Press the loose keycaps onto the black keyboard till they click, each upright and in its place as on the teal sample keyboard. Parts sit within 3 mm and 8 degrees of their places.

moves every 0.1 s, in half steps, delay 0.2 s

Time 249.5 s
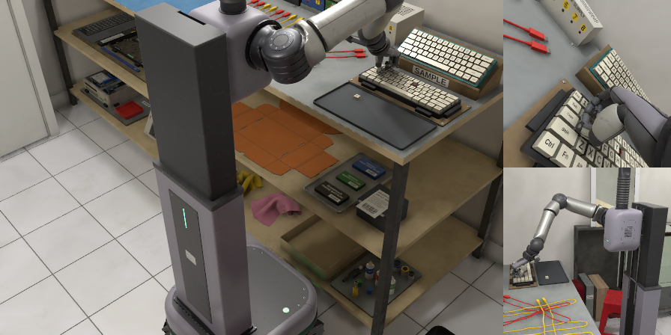C539 R592737661501600502579498561000t514532587i516547589m505537562r492534555e572644590

R497528497
R497514497t500497503i499502503
R497498497t500494503i499506503m500500502r500500502
R499484497t500491503i499508503
R495472496498498499500t500490503i499509503
R485466484t500493502i499508502m500500501r500500501
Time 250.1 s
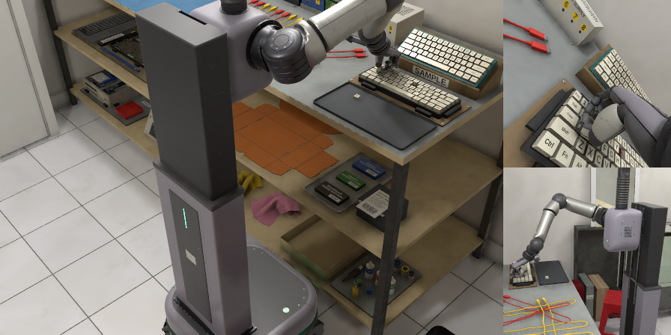C539 R592737661500600501579499561000t515532588i516548589m505537560r492534553e572643590

R464468466500496500500t500497500i499503500
R443480441500494500500
R428490423500492500500t500501500i500499500
R417496411500492500500
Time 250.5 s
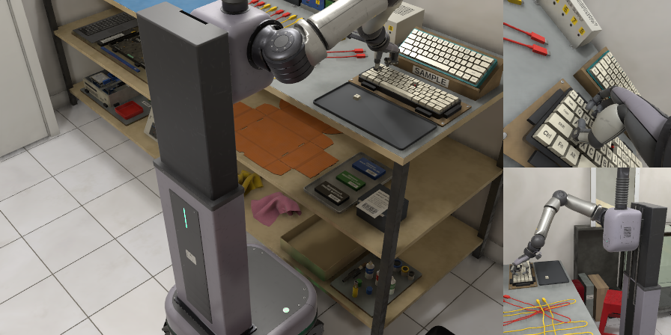C539 R589733658500600500578500562012t515522591i515557592m505536562r492534555e571638587

R416498410500492500500
R425500420500492500500
R436500435
R457504455497496501500
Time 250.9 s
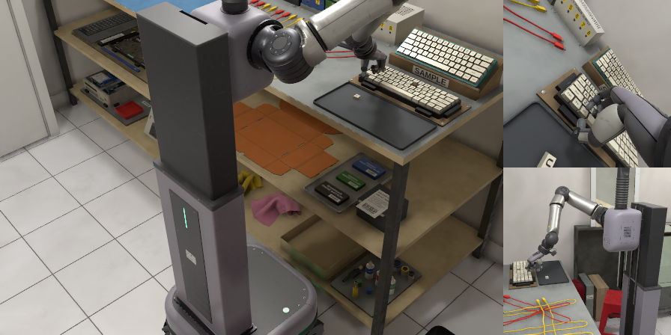C539 R576731643500600500575499566011t515523591i515556592m505536562r492534555e573634577

R473506473
R487506489
hold
hold
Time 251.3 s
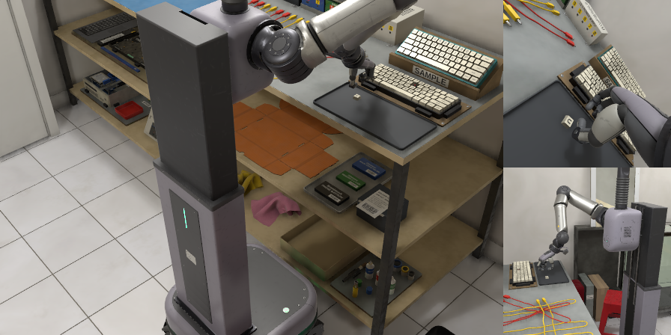C539 R568732634500600500573500568011t515523591i515556592m505536562r492534555e574633571

R497500501
hold
R497500501
hold
R498504499
R497522501
R499542502501498498500
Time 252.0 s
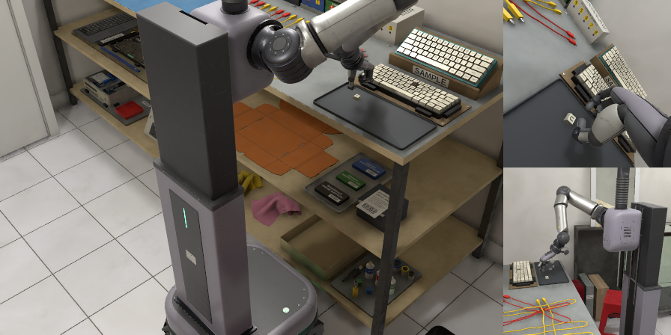C539 R567733633500600500573500568011t515523591i515556592m505536562r492534555e575634571

R499550502
R499544502
R498528499500500500500
R497516501t500503500i500496500
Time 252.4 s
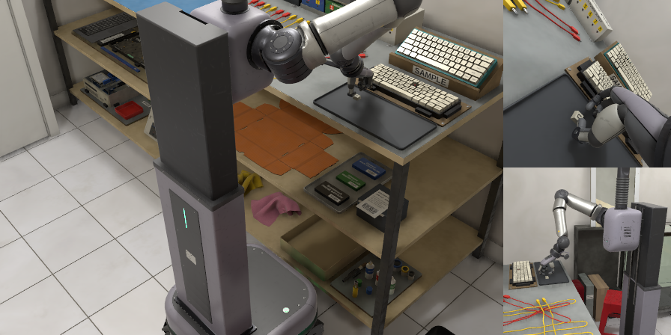C539 R567739633500600500573500569011t515523591i515556592m505536562r492534555e576639574

Rt500504500i500495500
Ri500495500
Rt500503500
Rt500498499i500499499
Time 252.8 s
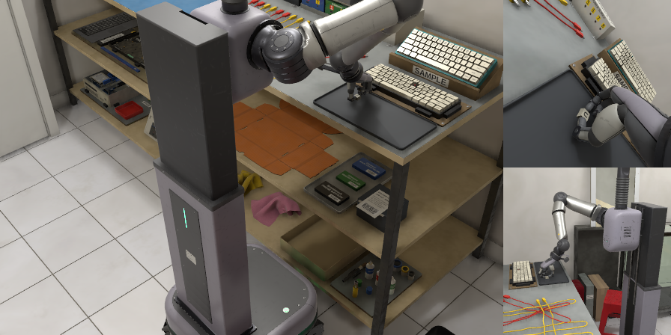C539 R567743633500600500573500569006t515526591i515553592m505536562r492534555e577642575

Rt500500498i501497498
Rt500503497i501494497m500500497r500500497
Rt501505497
hold
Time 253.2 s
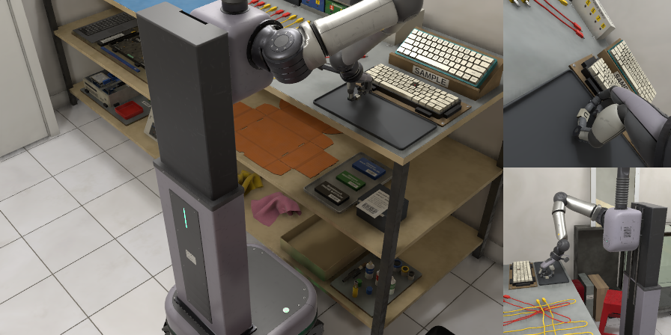C539 R567742633500600500573500569006t514525590i515551591m505536562r492534555e577642575

Rt501506498i501494497m500500497r500500498
Rr500500498
Rm500500497r500500498
hold
